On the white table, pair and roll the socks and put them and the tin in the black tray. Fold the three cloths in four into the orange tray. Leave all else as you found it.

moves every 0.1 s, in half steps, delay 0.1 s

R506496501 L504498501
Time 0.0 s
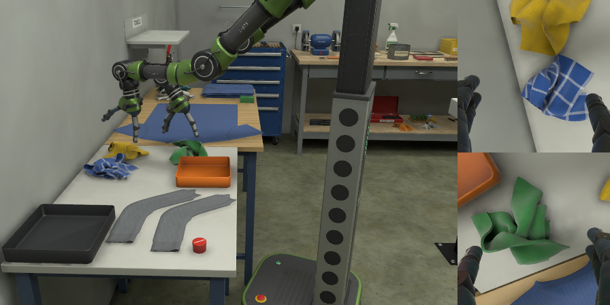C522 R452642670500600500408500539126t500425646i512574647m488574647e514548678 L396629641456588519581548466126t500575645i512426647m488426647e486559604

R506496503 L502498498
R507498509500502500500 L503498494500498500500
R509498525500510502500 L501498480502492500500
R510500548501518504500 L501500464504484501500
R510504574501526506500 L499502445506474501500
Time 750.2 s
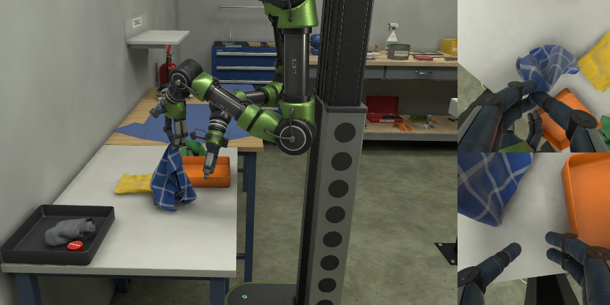C522 R484645575480598501510501599030t500476645i512523647m488523647e560586650 L460613556500600500434500575000t500506646i512495648m488497647e546590516

hold
hold
hold
hold
R504498496t500499500i500501500m500501500 L494506500500502500500
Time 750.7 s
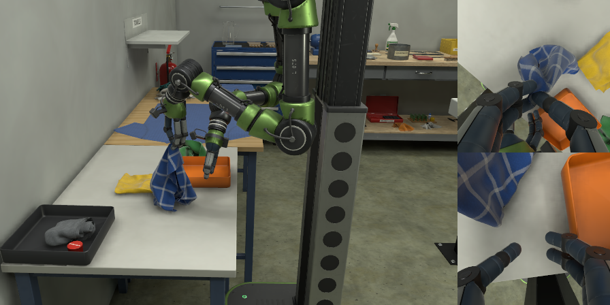C522 R484645575480598501510501599030t500476645i512523647m488523647e560586650 L460613556500600500434500575000t500506646i512495648m488497647e546590516

R506496488 L482514502
R502492474498500504500 L458532507500506500500
R495492460 L436546511500510500500
R487492450498500506500 L420560513500516500500
R479494444500500508500 L412566513502520502500
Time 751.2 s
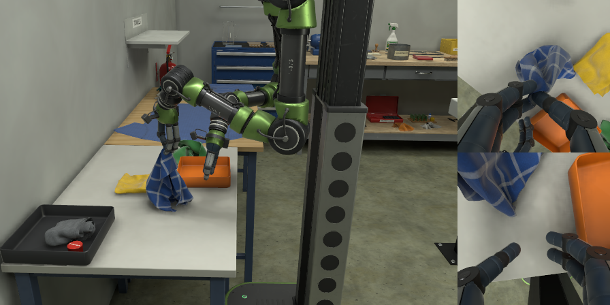C522 R483644569478598500510502599032t500475645i512524647m488524647e557587649 L450620558501600500439501579000t500506646i512495648m488497647e539590519

R473496442500500508500 L408568514502524502500
R469500445500498508500 L410570513500526502500
R465504449498498508500 L412572513500528502500
R459506453498500508500 L416574513500528502500
R457508457498500508500 L420574513502528502500
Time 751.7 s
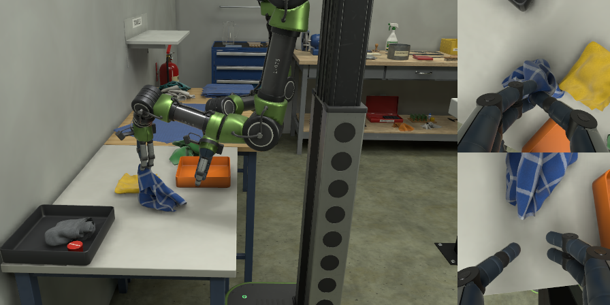C522 R477644559473596500509503600032t500475645i512524647m488524647e550589644 L432634560501600500453501588000t500506646i512495648m488496647e525590523

R459508461500500506500 L428572513502526502500
R468508471500500506500 L446556509500518502500
R480504478 L464538505500512502500
R490502488 L484518502
hold
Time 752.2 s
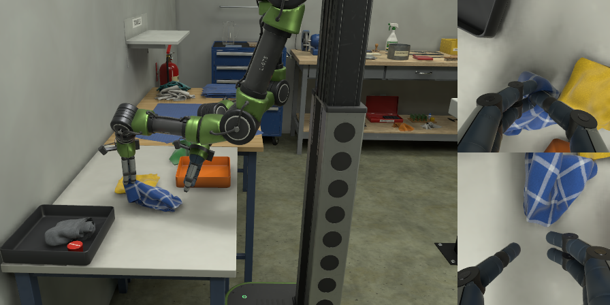C522 R469646552469595500510503599032t500475645i512524647m488524647e544590636 L419647562500600500467500594000t500506646i512496648m488496647e510586526

R502498500 L500500502
hold
hold
hold
hold
R502498500
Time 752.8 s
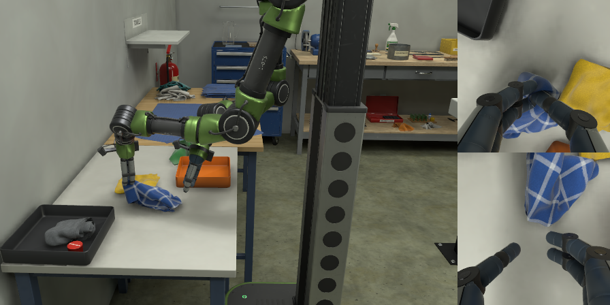C522 R469646552469595500510503599032t500475645i512524647m488524647e543590636 L419648563500600500467500594000t500506646i512496648m488496647e509586526

R502490500e498490498 L504488500e498490500
R502474500e498474498 L504472500e498474500
R502454500e498458498 L502452500e498458500
R502438500e500450498 L502440500e498448500
R502436500e500446498 L502436500e498446500
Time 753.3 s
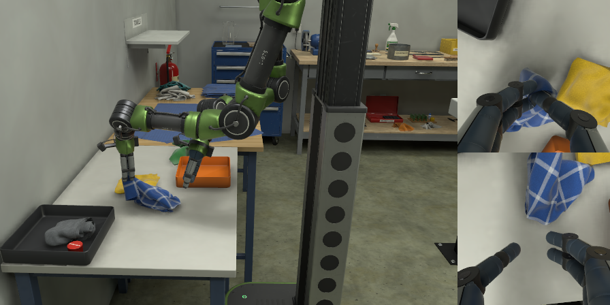C522 R469641552469595500510503599032t500475645i512524647m488524647e543587636 L419643563500600500467500594000t500506646i512496648m488496647e509583526

R502438500e500446498 L502438500e498446500
R502446500e500446498 L502444500e496446500
R502456500e498446498 L502456500e496446500
R502474500e500460498 L502472500e496458500
hold
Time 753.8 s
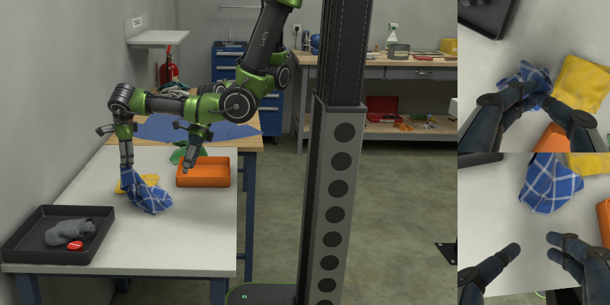C522 R469629552469595500510503599032t500475645i512524647m488524647e543575636 L419631563500600500467500594000t500506646i512496648m488496647e509571526

hold
hold
hold
R504498500500500502500t500497500i500504500m500504500
R506502502500498504500t500494500i500506500m500506500 L506496500500498500500
R510508502502496512500i500506500 L512490500500496500500
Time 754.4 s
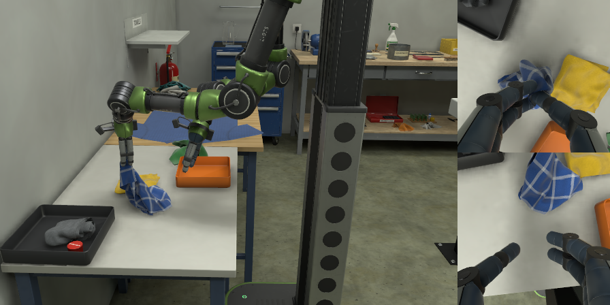C522 R469629552468595500510503599035t500473645i512525647m488525647e543572636 L419630562500600500467500594000t500506646i512496648m488496647e509568526

R514518502504494520500 L520486498500494500500
R520526504506492530500 L528480498500492500500
R522532504507492534500 L534478495500490500500
R524534504507490538500 L536474495500490500500
R524536502509488538500 L536476493500490500500
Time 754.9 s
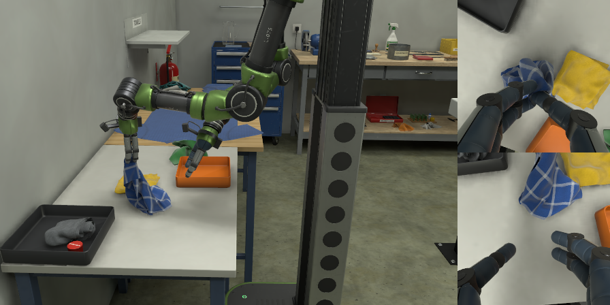C522 R472633552452588502505501600044t500469645i512530647m488530647e545572640 L424627562500600500462500593000t500506646i512495648m488496647e514570525

R524534498511484536500 L536474495500488500500
R522532494515482532500 L536476495500488500500
R520528490518478526500 L536476495500488500500
R516524486522476522500 L536476495500490500500
R514522484526476518500 L536476495500490498500
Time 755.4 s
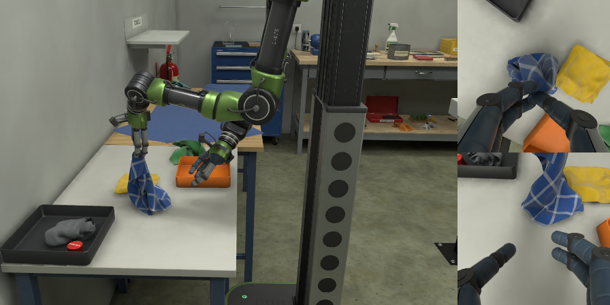C522 R475640551433574502493490599044t500469645i512530647m488530647e544572644 L431622561500600500455500589000t500506646i512495648m488496647e522571524

R514522482528476518500 L536478495500490500500
R514524482528474518500 L534480495500490500500
R516524482528474518500 L534480495500490500500
R516524484528474516500 L532482493500490500500
R514522484528476516500 L532482495500492500500
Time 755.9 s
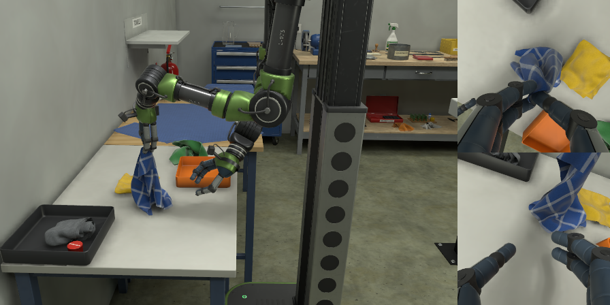C522 R478645547422562503476466591044t500469645i512530647m488530647e541572638 L439617560500600500448500585000t500506646i512495648m488496647e531573521

R512520484530476514500 L532482495500492500500
R510518484530476512500 L532482495500492500500
R508512484532476507500 L532484495500490498500
R506510486532476505500 L532484495500490498500
R504506486534476503500 L530484496500492500500
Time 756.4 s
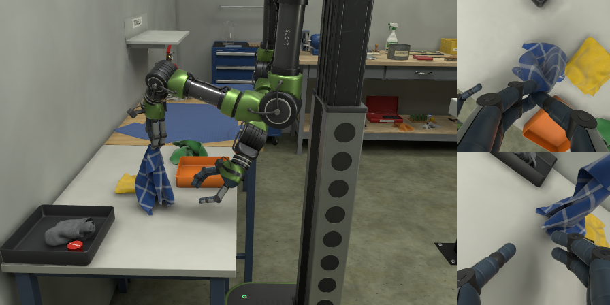C522 R480649544417555502465445576044t500469645i512530647m488530647e539573632 L445614559500600501442500581000t500506646i512495648m488497647e537573520

R504506486534478503500 L530486496498494500500
R502506486534478501500 L526488498500494500500
R502506484534478501500 L524490498
R502506486536478501500 L522492498500496500500
R502504486536478503500 L522494498500496500500
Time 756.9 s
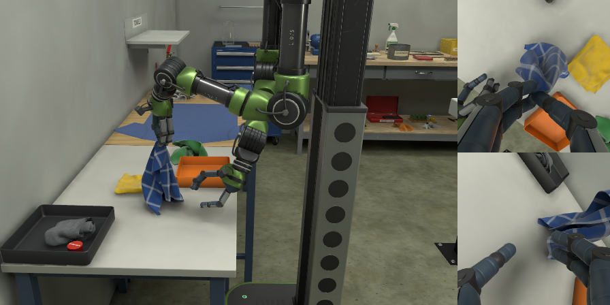C522 R480650541415553501456427552044t500469645i512530647m488530647e537573626 L450611558500600500439500579000t500506646i512495648m488497647e541573518

R500504488536478501500 L522496498500496500500
R498502488534478501500 L522496498500496500500
R494502492534478499500 L520494498
R490502494536478499500 L520494498500496500500
R488502496536480497500 L520494498
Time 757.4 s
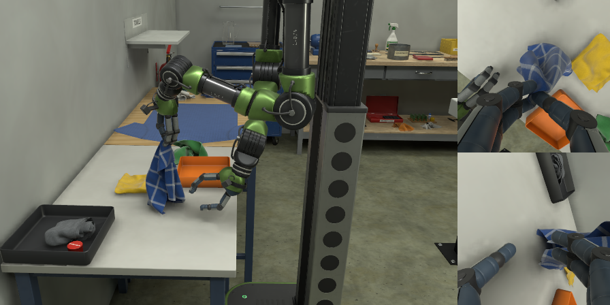C522 R479651538414552501450417523044t500469645i512530647m488530647e536572619 L454611557500600500437500577000t500506646i512495648m488497647e546572517

R488500494536480497500 L520494500500496500500
R488500494536480497500 L520494500
R488500494534480497500 L520496498500496500500
R490500496532482497500 L520496498
R492500498526484500500 L516496500
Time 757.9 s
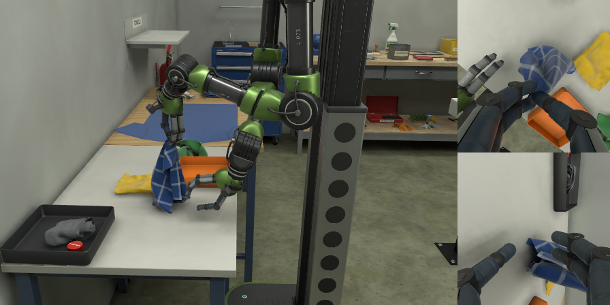C522 R476652537415553501447415497044t500469645i512530647m488530647e534571612 L458610557500600500435500576000t500506646i512495648m488497647e548572516

R494500498518488500500 L512496500500498500500
R498500500512494500500
L506498502
hold
hold
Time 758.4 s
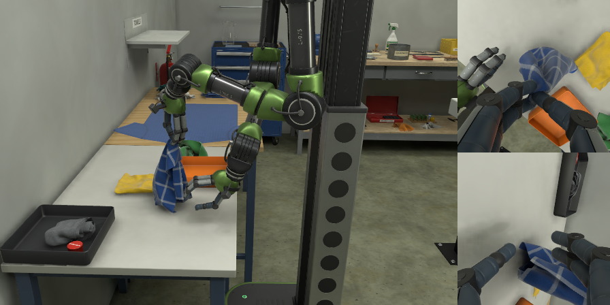C522 R475652537415553502448416483044t500469645i512530647m488530647e533570608 L459610556500600501434500575000t500506646i512495648m488497647e550572515

hold
hold
hold
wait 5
L502500502498502500500
L502500502498504500500
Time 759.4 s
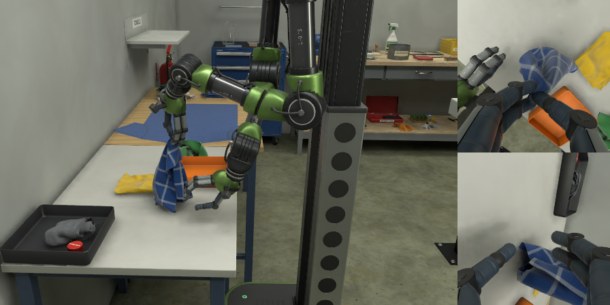C522 R475652537415553502448416483044t500469645i512530647m488530647e533570608 L460610556500600501434500575000t500506646i512495648m488497647e551572515

L500498502500510500500
L500498502500518500500
L498498502500528502500
L498498500500532502500
L498496500500536500500
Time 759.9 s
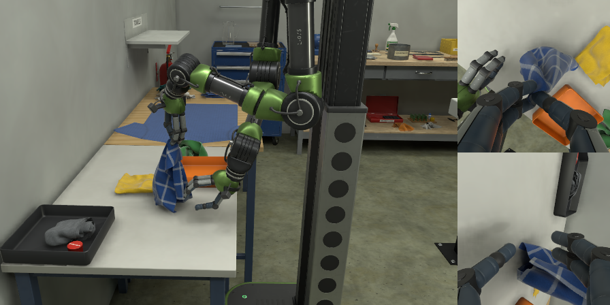C522 R475652537415553502448416483044t500469645i512530647m488530647e533570608 L459610557500600500442500581000t500506646i512495648m488497647e549572515

L498496500500536500500
L498496500500538500500
L500498500500538500500
L498498502500538500500
L498498502500538500500
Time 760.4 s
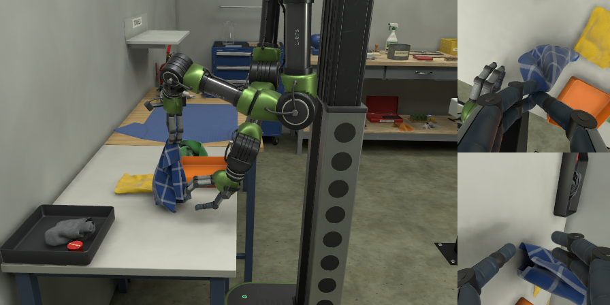C522 R475652537415553502448416483044t500469645i512530647m488530647e533570608 L458609556500600500465500594000t500506646i512496648m488496647e546572517

L498498502500538500500
L500496500500536500500
L500496500500532500500
L500498500500528498500
L500498500498520498500
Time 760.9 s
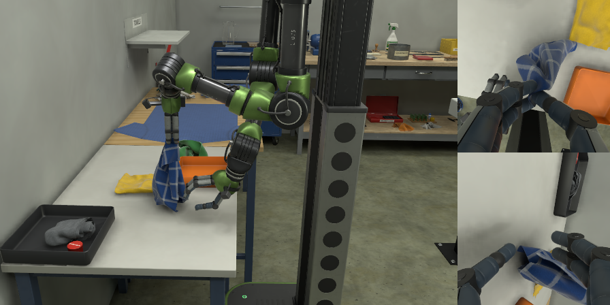C522 R475652537415553502448416483044t500469645i512530647m488530647e533570608 L458609556499600500492500600000t500506646i512496648m488496647e541573519

L500498502498512500500
L502498502500506500500
L502498502500502500500
hold
hold
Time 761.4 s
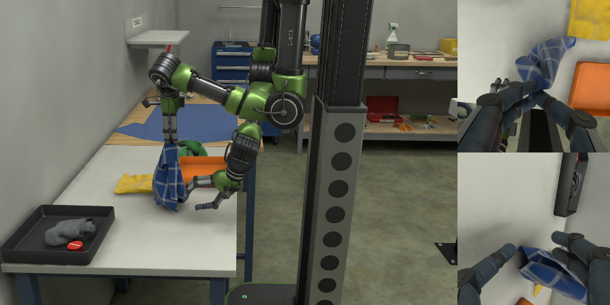C522 R475652537415553502448416483044t500469645i512530647m488530647e533570608 L457609556500600500501500600000t500506646i512496648m488496647e539573519

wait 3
R498500502t500504500i500496500m500496500
R494500502504500500500t500505499i500495499m500496499
R482502502510500500500t500503500i500497500m500497500
R472506502516500502500t500506499i500495499m500495499 L504500500
R458510505522500502500t500511497i500491498m500491498
